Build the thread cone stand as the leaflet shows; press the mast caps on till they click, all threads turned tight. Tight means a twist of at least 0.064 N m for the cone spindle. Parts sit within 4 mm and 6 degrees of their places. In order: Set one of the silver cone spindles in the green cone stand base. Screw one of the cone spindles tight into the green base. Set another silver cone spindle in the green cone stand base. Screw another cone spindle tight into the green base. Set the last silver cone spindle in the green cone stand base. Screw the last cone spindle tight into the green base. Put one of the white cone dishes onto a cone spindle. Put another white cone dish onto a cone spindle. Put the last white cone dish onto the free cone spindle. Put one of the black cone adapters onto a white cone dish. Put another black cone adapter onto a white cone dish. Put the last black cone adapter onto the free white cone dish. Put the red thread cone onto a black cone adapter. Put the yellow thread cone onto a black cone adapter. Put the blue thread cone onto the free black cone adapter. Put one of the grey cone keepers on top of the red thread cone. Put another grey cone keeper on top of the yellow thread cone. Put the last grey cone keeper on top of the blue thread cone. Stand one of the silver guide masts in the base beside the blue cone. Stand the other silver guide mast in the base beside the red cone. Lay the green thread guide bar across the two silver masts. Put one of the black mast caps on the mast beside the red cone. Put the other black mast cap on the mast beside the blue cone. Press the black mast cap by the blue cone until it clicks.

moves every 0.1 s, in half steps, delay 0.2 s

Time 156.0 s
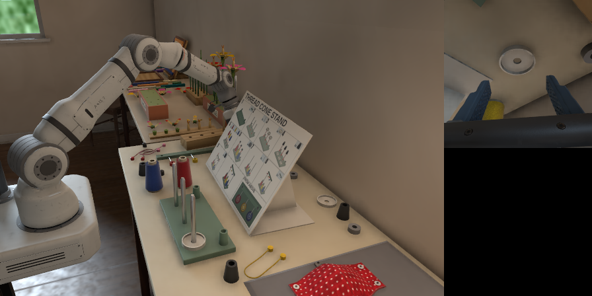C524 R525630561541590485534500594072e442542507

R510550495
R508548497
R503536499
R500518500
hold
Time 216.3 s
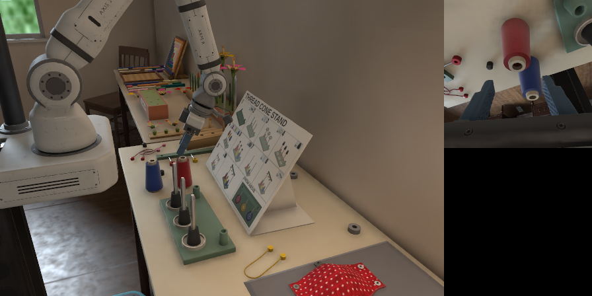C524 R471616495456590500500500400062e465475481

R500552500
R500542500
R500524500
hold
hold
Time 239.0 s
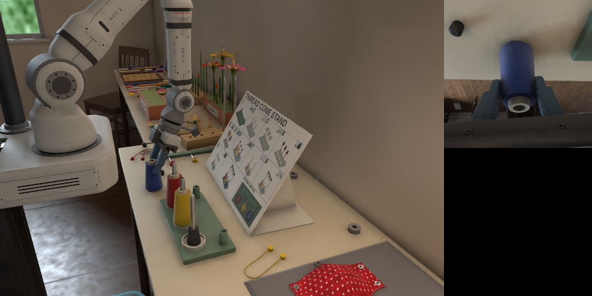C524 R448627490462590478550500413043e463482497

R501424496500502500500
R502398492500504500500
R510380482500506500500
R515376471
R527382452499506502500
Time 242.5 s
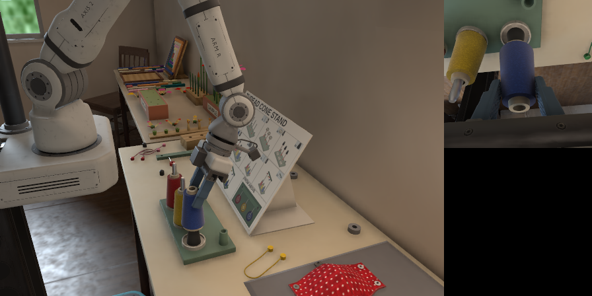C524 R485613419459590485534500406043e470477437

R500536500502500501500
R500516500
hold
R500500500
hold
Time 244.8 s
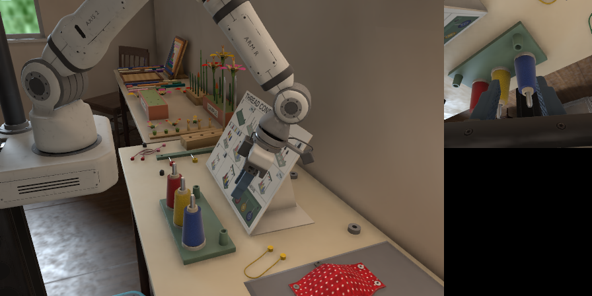C524 R516602419458590514470500405046e478487430

R621520521498580499500
R620524523499580498500
R620528525501580498500
R621532527501580498500
R620538531501578498500
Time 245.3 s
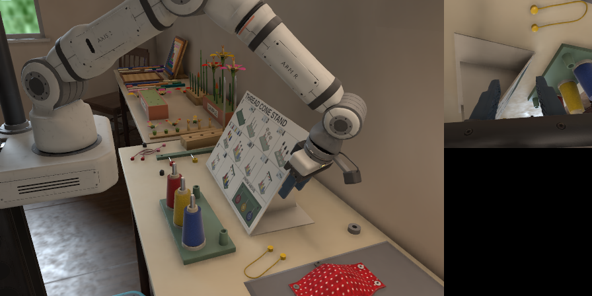C524 R546606424475590536416499445046e488504426

R619544535499574498500
R616552538498570499500
R611558539498566499500
R592568534501556498500
R571570529501544498500
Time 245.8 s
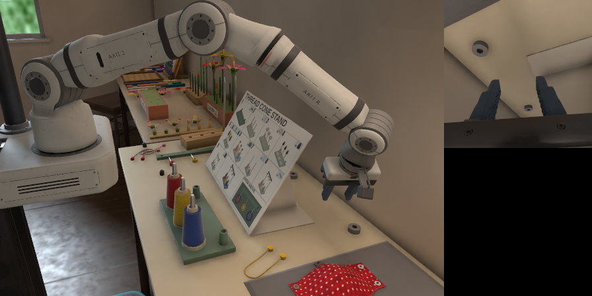C524 R579617433504590543401499512046e496523429

R540560518499528498500
R520542510499516498500
R506522502499508498500
hold
hold
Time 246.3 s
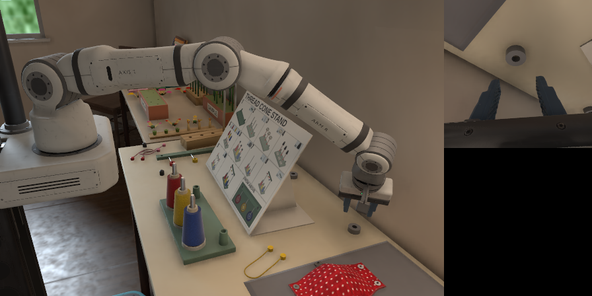C524 R589629437515590541406500534046e500535432

hold
R498522499
R498544499
R498558499
R501550498
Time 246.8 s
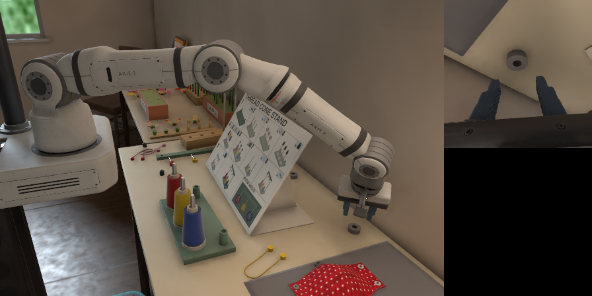C524 R589634437515590541406500535046e500538432

R498532499
hold
R500500500
R500500500500500500479
hold
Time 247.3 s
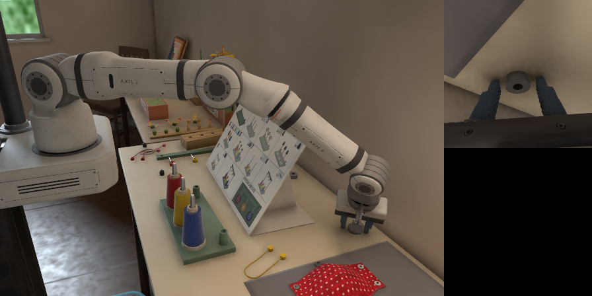C524 R589641437515590541406500535046e501544432

hold
hold
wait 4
R498484499
R495464496500496500500
R481436486500486500500
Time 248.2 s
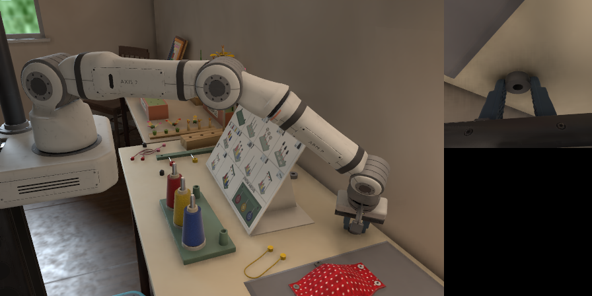C524 R589641437515590541406500535031e500543432

R462418474500474500500
R436412462500464500500
R416420454501458502500
R400430452501452502500
R391440453499448502500
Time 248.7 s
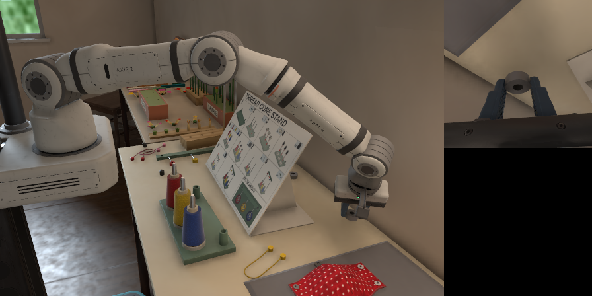C524 R580624431508590543401501516031e496524427

R385446460499442502500
R381450467499440502500
R378454474499438502500
R377458480499436502500
R376462488501434502500
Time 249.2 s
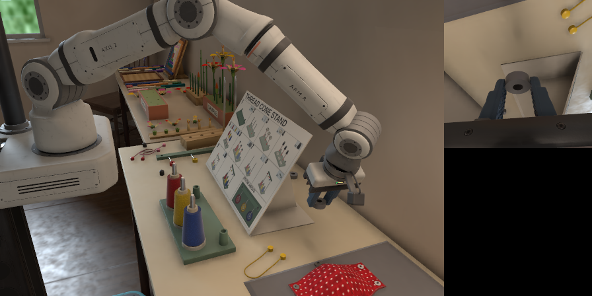C524 R552610421487590541405501469031e486502423

R376466497501432502500
R374468509499432502500
R376470518500434500500
R379474529500434500500
R383478536499434502500
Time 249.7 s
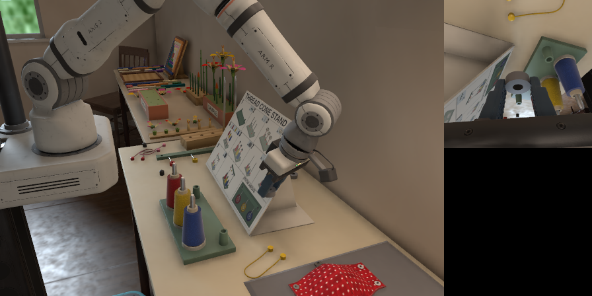C524 R520601420467590528437500423031e474483428

R388482548499436502500
R393484558499438502500
R397488567500442500500
R403492575500444500500
R411498582500448500500
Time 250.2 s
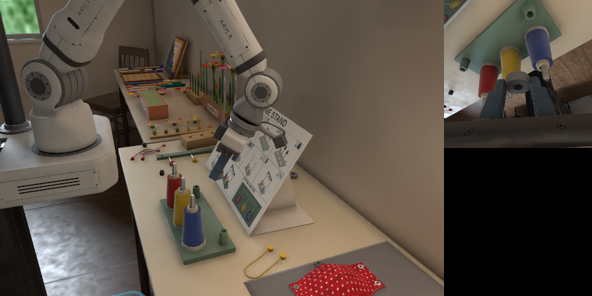C524 R492596432457590506487500401031e461468442

R418502586499454502500
R431508584501462502500
R444512575502472501500
R466516552502482501500
R482516532502490501500
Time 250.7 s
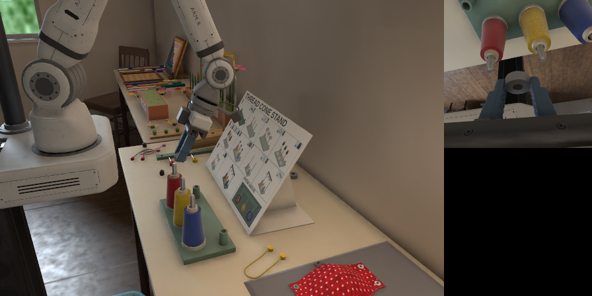C524 R471597453458590488528500404031e452462458

R494512513
R499504504
hold
hold
R504512501
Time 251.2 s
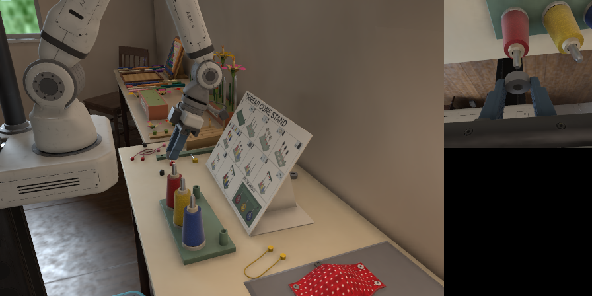C524 R468599458459590486534501406031e453462461

R508524502
R506530502498500499500
R502528501
R498530499
R500532500
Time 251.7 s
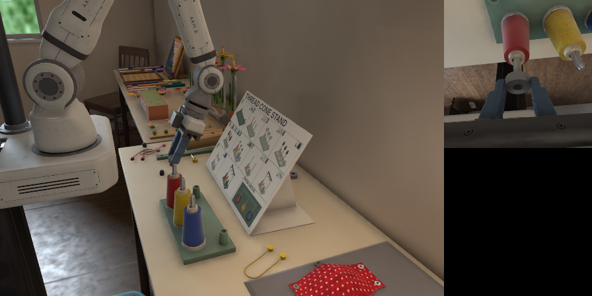C524 R469604459459590485534500406031e458466463

R500532500
R500526500
R500516500
hold
hold
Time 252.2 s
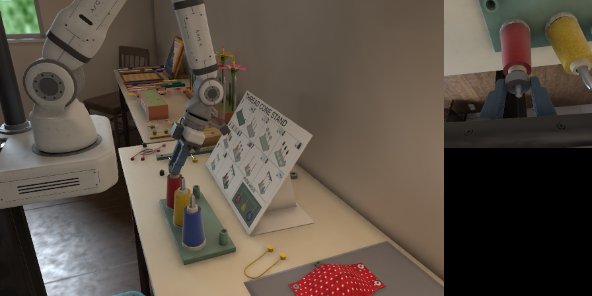C524 R469611459459590485534500406031e465470463

hold
R500498500500500500511
hold
hold
hold
hold
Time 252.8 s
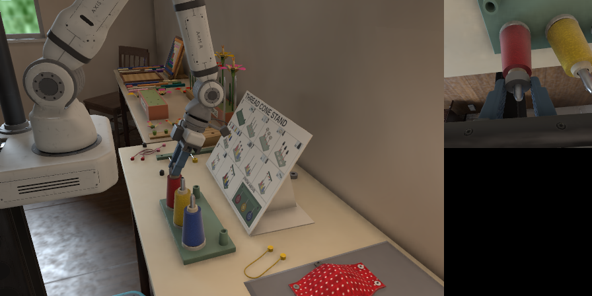C524 R469612459459590485534500406040e465470463

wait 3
R500486500
R504472499
R528464504501506498500
R558462507501514496504
R590456512502522494500
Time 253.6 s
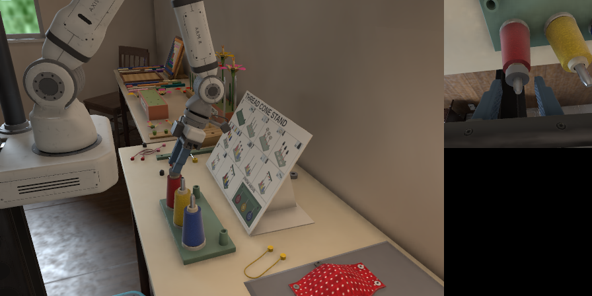C524 R471607459459590486533500405042e461468463

R609448513502526494500
R616444516502528494500
R616442516502528492500
R616442516500528492500
R616440516500526492500
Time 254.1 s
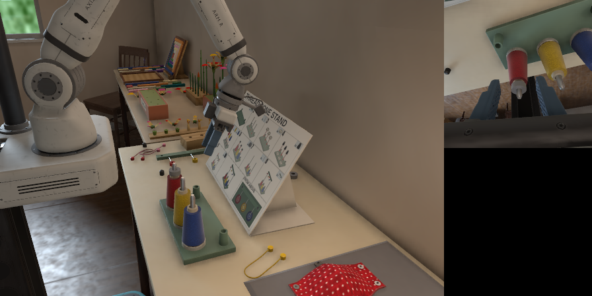C524 R497594462462592496511500401046e461467460

R616442518500526492500
R615442519500526492500
R613442521498524491500
R608446522498522491500
R594456528500518492500
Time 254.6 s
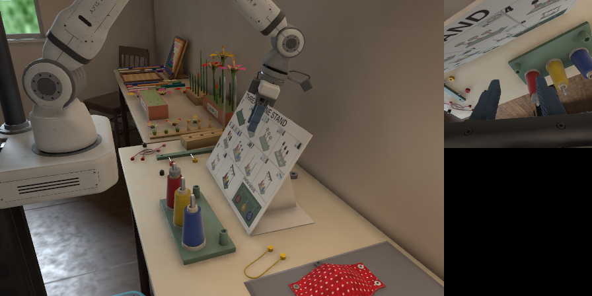C524 R526578467468595503488500401046e467472459

R577470537500514492500
R562486560500506494500
R551502582499500496500
R536516596499494496500
R523528599499494496500
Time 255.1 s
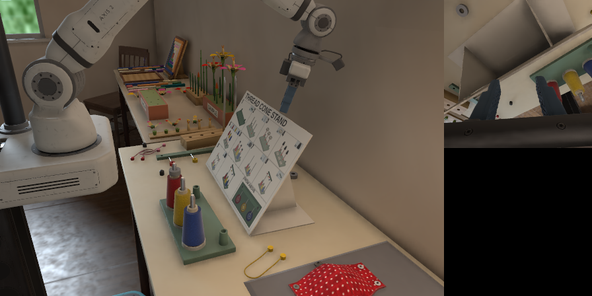C524 R545572479474596506479500402046e475480464

R512542587499506496500
R508560573499520496500
R508582563500538494500
R507596561498552493500
R507596552497556495500
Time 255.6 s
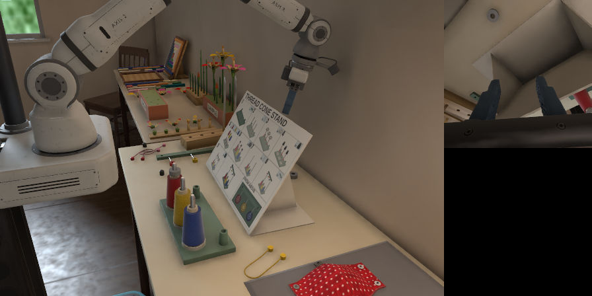C524 R550584500478597507468500405046e480489475

R510588543499552496500
R515582525499552496500
R520580510499556498500
R527588502499566498500
R532596499499572498500
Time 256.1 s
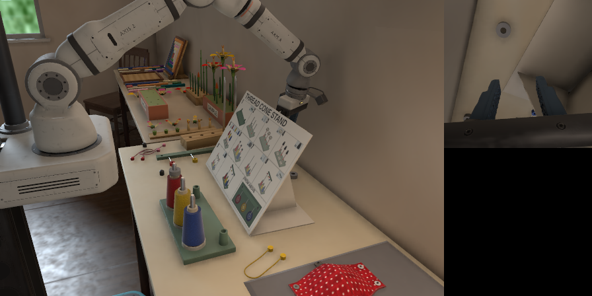C524 R553607510486598513428499431046e486499479

R534594498499568498500
R532580497499558498500
R524556497499542498500
R513536498501528498500
R506516500
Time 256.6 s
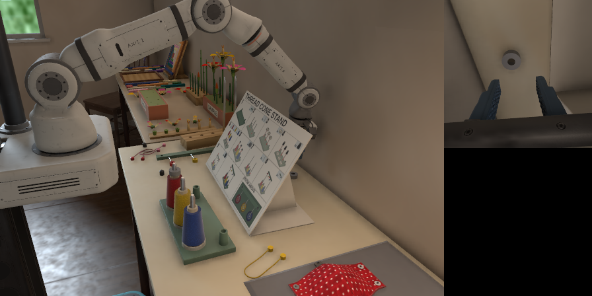C524 R561629509496598517403500477046e493513480

R502506499500504500500
hold
hold
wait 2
R499520502
R502542501
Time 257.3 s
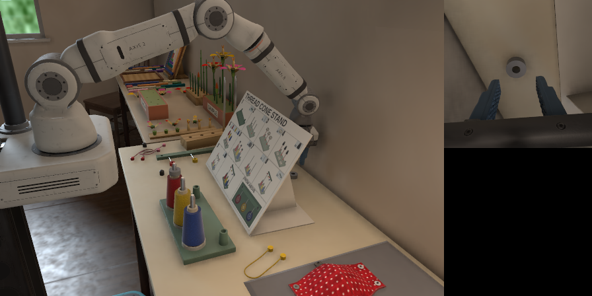C524 R562631509497598517401500483046e494515480

R502558501
R504552501
R500534500
hold
hold
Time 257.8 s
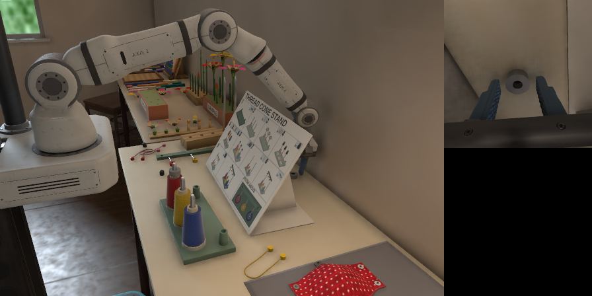C524 R562642509497598517401500483046e496524480

R500498500500500500479
hold
hold
hold
hold
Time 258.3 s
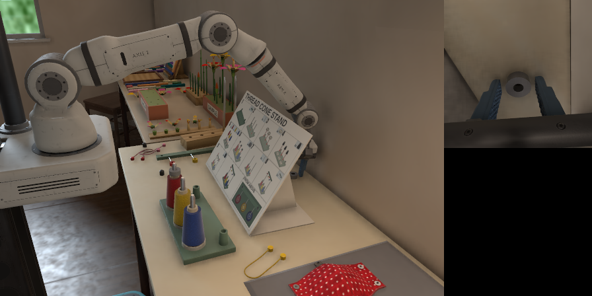C524 R562642509497598517401500483034e496524480

hold
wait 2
R499482498500498500500
R498462493500492500500
R494438484500480500500
R491424474500466500500
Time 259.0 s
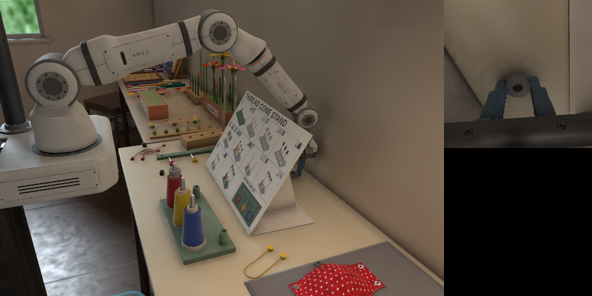C524 R562639509497598517402500481030e496521480

R489408466500454500500
R487398461500448500500
R484388456499444502500
R481382457499442502500
R481382459499446502500
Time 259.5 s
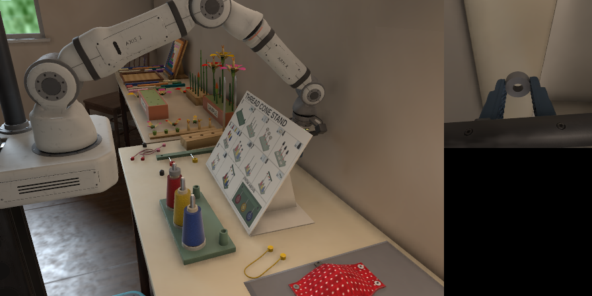C524 R559615500491598515417500445030e490504475

R480386461500448500500
R476384460500450500500
R476382460500450500500
R475392459499458502500
R471412456498466501500
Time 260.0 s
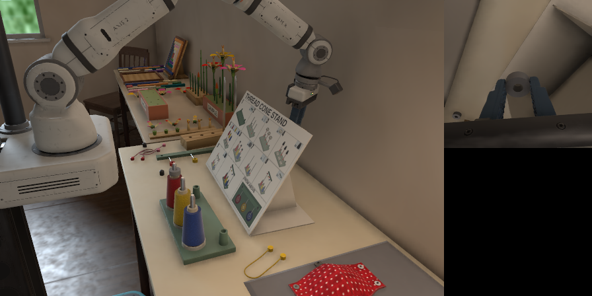C524 R554585490486599509450501413030e480487469

R456436445498476501500
R434458435500484500500
R416488431500484500500
R408514437499480502500
R401532439499474502500
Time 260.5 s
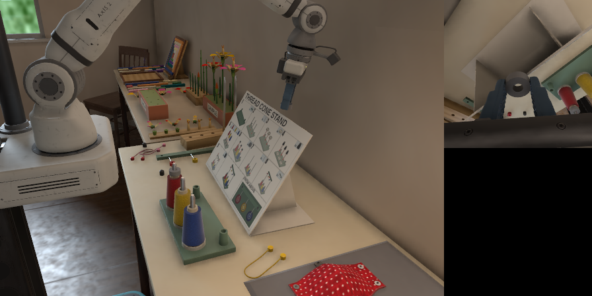C524 R540571475484599505470500405030e467472462

R393540437499472502500
R386542433500470500500
R386544435500470500500
R387548437500468500500
R388552440498468501500
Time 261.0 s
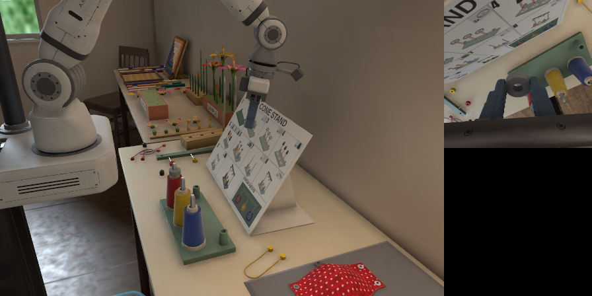C524 R513581459483599501494500400030e453462456

R390554440498466501500
R392554441500466500500
R401550446500468500500
R414544454500472500500
R439532467498480501500
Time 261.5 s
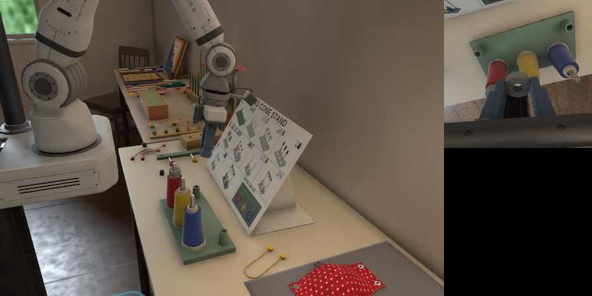C524 R486595444484599496523500403030e446458451

R463522479499486502500
R482510490
R495504496500498500500
R500498500
hold
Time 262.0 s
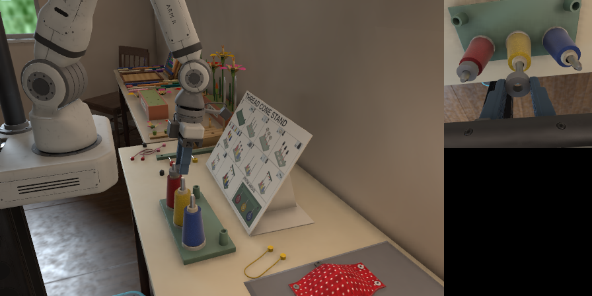C524 R476600439484598494534500406030e447459448

R500500500
R500510500
R499520498
R499528496498500499500
R501530496
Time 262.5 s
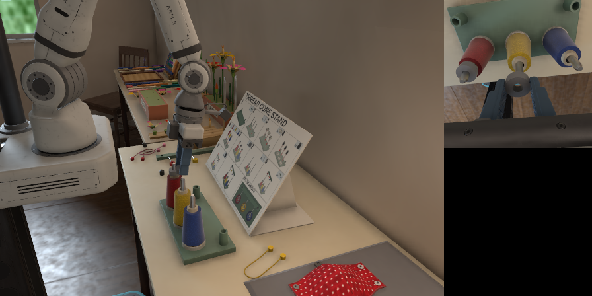C524 R476602439484598494534500406030e448460448

R501532498
R500532500
R500530500
R500526500
R500516500
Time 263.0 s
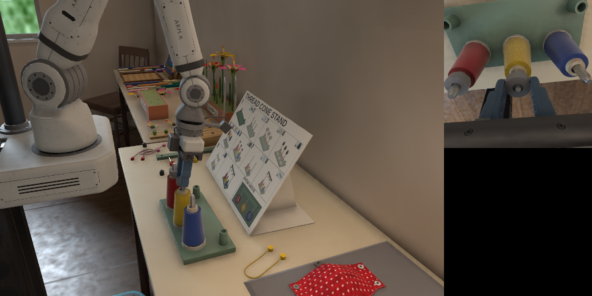C524 R476610439484598493534499406030e457464447

hold
hold
hold
R500498500500500500512
hold
hold
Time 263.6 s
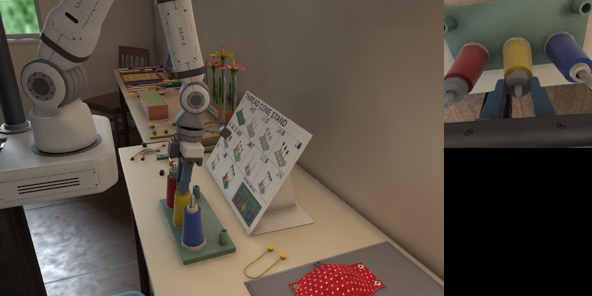C524 R477612439484598493534499406030e459466447

hold
R500500500
hold
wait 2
R500482500
R502460501
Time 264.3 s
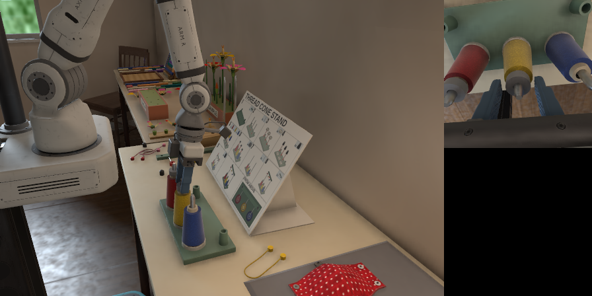C524 R477612439484598493534499406042e459466447

R507428506
R516404515501500498504
R533390531
R547390545501500496500
R558398563
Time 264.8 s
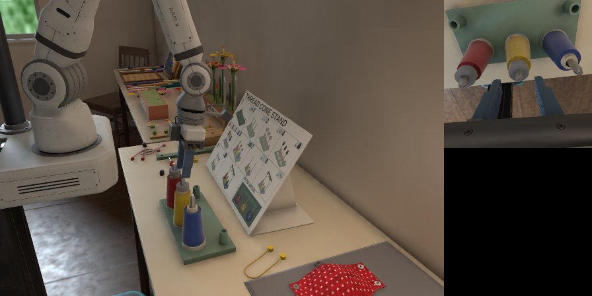C524 R479596441485599493534499406042e441456450

R565408576503500497500
R572422588
R574434595503500497500
R574448603501500496500
R572458609502500494500
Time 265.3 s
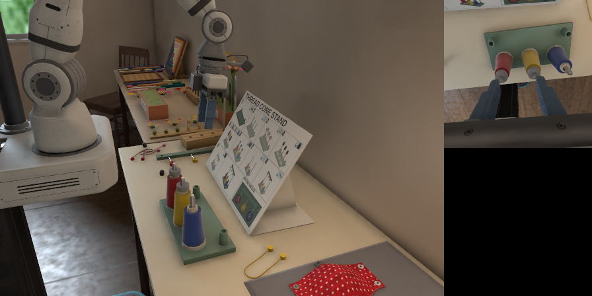C524 R496571461488599495534499406046e433453457

R568468614504500495500
R567476618
R564486621503500497500
R561494626504500495500
R554504627504500493500
